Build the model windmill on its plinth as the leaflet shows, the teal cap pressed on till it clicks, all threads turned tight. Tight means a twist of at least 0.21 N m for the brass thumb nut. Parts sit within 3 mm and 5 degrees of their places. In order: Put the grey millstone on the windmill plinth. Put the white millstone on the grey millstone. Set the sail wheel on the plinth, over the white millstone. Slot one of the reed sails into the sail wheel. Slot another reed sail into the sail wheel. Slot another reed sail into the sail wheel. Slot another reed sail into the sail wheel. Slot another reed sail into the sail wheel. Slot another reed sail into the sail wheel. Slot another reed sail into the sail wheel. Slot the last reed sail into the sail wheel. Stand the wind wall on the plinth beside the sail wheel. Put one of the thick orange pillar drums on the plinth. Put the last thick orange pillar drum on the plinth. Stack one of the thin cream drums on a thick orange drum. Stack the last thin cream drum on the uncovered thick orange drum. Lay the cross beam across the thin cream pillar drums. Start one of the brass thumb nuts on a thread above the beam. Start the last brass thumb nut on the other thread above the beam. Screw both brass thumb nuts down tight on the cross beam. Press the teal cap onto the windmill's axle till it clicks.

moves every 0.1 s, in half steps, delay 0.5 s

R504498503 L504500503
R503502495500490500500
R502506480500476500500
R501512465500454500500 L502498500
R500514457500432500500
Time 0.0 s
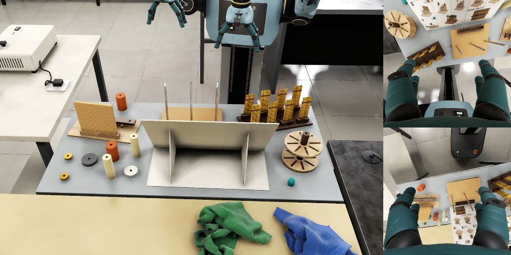C541 R475640572500600500597500477112t519434631i519566631m481566631r481434631e452596644 L537637515500600500403500523111t519566631i519434631m481434631r481566631e603597552

R501516453500418500500
R501516455498412500500
R500516457498410500500
R500516457498408500500
R501516455498410500500
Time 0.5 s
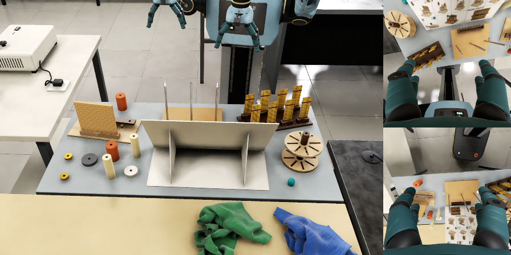C541 R475642567500600501600500500112t519434631i519566631m481566631r481434631e450596638 L537637515500600500403500523111t519566631i519434631m481434631r481566631e602597552

R501516453498410500500
R501516455498422500500
R502514460498440502500e496510458
R502510472498462502500
hold
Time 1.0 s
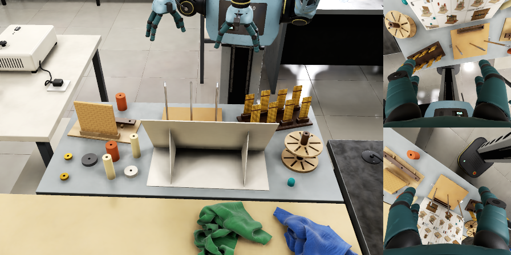C541 R475646556500600501578499563112t519434631i519566631m481566631r481434631e448598627 L537637515500600500403500523111t519566631i519434631m481434631r481566631e602597552

R502500498498492500500
hold
hold
hold
hold
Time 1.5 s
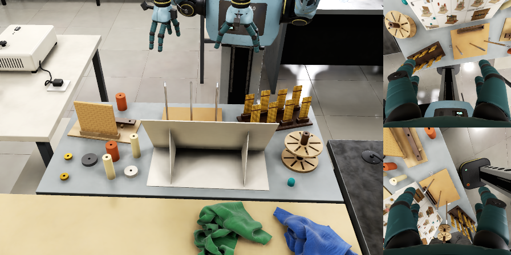C541 R474649548500600500546500589112t519434631i519566631m481566631r481434631e447599620 L537637515500600500403500523111t519566631i519434631m481434631r481566631e602597552

hold
R504498503
R505496503
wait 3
L504498503
R502490502e501490496 L504490503e500490498
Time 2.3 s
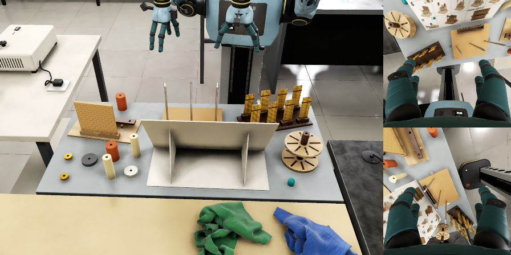C541 R474649548500600500545500590112t519434631i519566631m481566631r481434631e447600620 L537637515500600500403500523111t519566631i519434631m481434631r481566631e602597552

R502474502e501474496 L504474503e500476498
R504456503e501458496 L504456503e498460500
R504442503e503448496 L504442503e496452501
R504436503e505444497 L504436503e494448501
R502436500e505444497 L504438503e494448501
R502444500e503446496 L502444500e496450499
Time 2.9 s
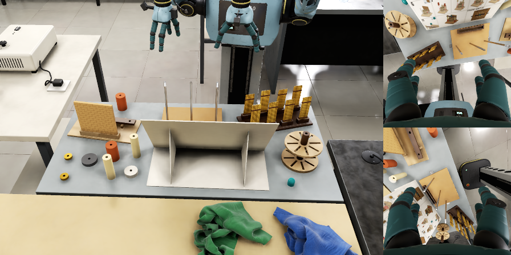C541 R475648549500600500545500589112t519434631i519566631m481566631r481434631e447598620 L537636515500600500403500523111t519566631i519434631m481434631r481566631e603596552

R504446501e501448496 L502448500e498450498
R504446503e501446496 L502448500e498450498
R504448503e500446498 L504448503e500448498
R504450503e500448498 L504450503e500448498
R504460503e497452495 L504460503e503450496
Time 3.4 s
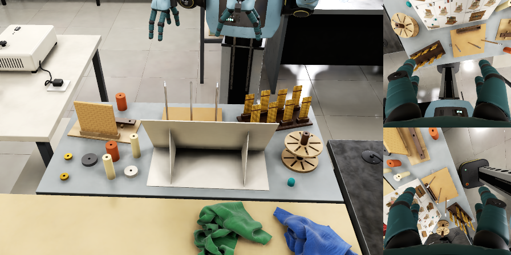C541 R475637549500600500545500589112t519434631i519566631m481566631r481434631e447589620 L537625515500600500403500523111t519566631i519434631m481434631r481566631e602587552

R502474502e497468495 L504476503
hold
hold
hold
hold
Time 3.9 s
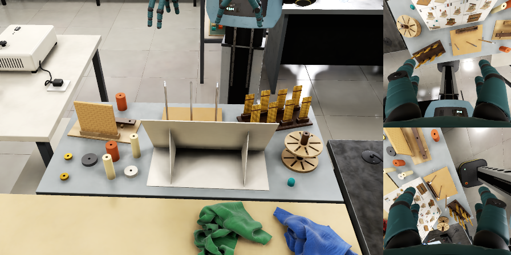C541 R475625549500600500545500589112t519434631i519566631m481566631r481434631e447577620 L537613515500600500403500523111t519566631i519434631m481434631r481566631e602575552

R504498503
hold
B500499501
B501494504
B503486509
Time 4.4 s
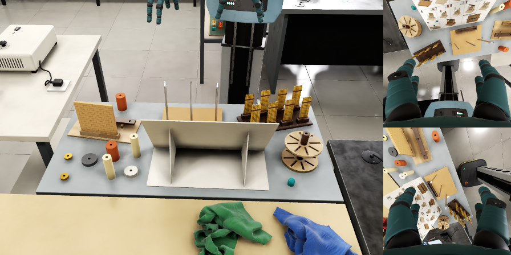C541 R475622548500600500545500589112t519434631i519566631m481566631r481434631e447573620 L537611515500600500403500523111t519566631i519434631m481434631r481566631e603571552

L498498502 B506478514
B508470520
B509463524
B511456529
B512451532
B514447535
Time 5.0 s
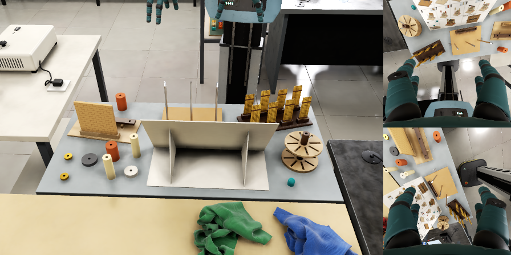C541 R473622547500600500542500591112t519434631i519566631m481566631r481434631e442573617 L536610514500600500402500521111t519566631i519434631m481434631r481566631e599571553

B515444537
B516441539
B516440540
B516440540
B515441539
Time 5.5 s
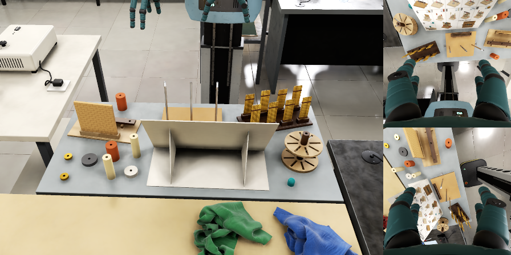C541 R457622537500600500532500595112t519434631i519566631m481566631r481434631e419573603 L523610512500600500400500510111t519566631i519434631m481434631r481566631e582571557

B515443538
B514446536
B512450533
B511456529
B510462525
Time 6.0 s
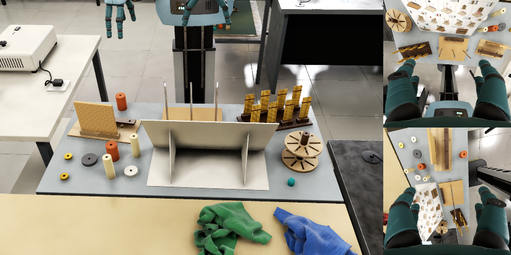C541 R438623520500600500518500598112t519434631i519566631m481566631r481434631e392573581 L507611505500600500400500495111t519566631i519434631m481434631r481566631e560571559

B508469520
B505477515
B503485510
hold
hold
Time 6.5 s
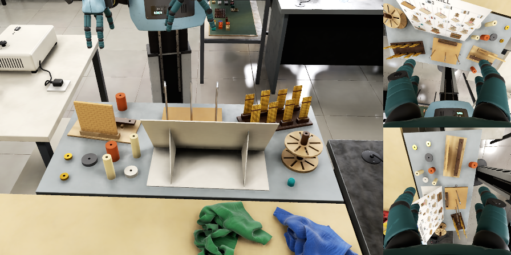C541 R426623507500600500507500600112t519434631i519566631m481566631r481434631e375573563 L497610499500600500401500484111t519566631i519434631m481434631r481566631e545571559

hold
hold
hold
hold
hold
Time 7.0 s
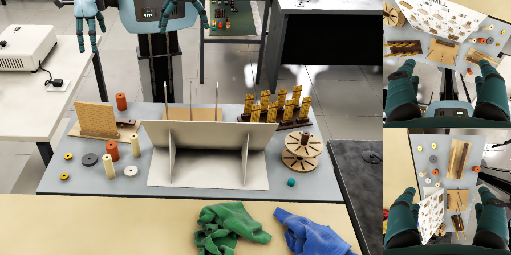C541 R422622501500600500503500600112t519434631i519566631m481566631r481434631e368573554 L493610497500600500402500480111t519566631i519434631m481434631r481566631e538571559

hold
hold
hold
hold
hold
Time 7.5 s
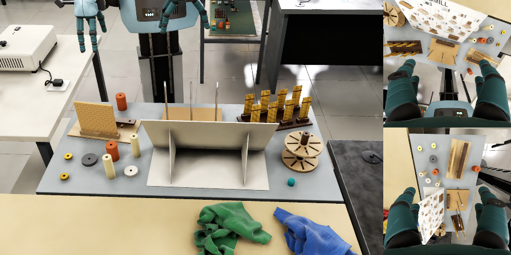C541 R423622501500600500503500600112t519434631i519566631m481566631r481434631e367573554 L494611497500600500402500480111t519566631i519434631m481434631r481566631e537571558

hold
R500498502
R490494500498504500500
R475490495496508497500e489502512
R457486491495514497500e481504523
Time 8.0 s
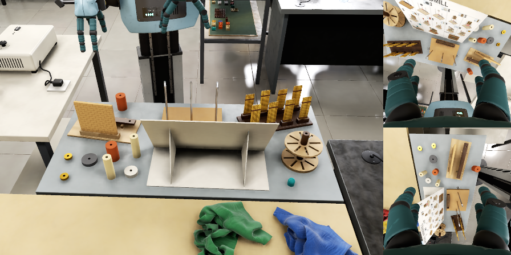C541 R423622501500600500503500600112t519434631i519566631m481566631r481434631e367573554 L494610497500600500402500480111t519566631i519434631m481434631r481566631e537571558

R437484489493518495500e473508533
R419482488491524492500e465516540
R404482489492526490500e458522547
R393488493492530488500e455532550
R385496495493530484500e451542553
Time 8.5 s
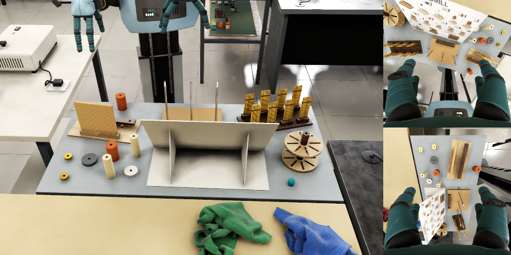C541 R419621500502600498507502600112t519434631i519566631m481566631r481434631e365574556 L494610497500600500402500480111t519566631i519434631m481434631r481566631e537571558

R384506501494530480500e451554553
R387520504496528477500e450564547
R399538506499524473500e454576538
R416554504502518472500e458584524
R439568498504512472500e465590509
